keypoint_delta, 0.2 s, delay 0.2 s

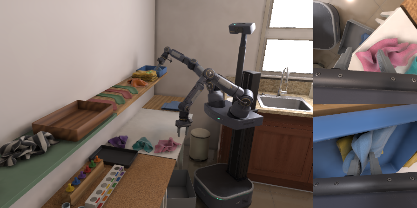R 13 447 2397, -49 84 -23, -15 -34 -93, 18. L 214 798 1584, 0 100 0, -93 0 -38, 55. Base. Camera 1670, 0 33 94, 100 -1 0

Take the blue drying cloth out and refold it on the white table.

R505492503 B500500500
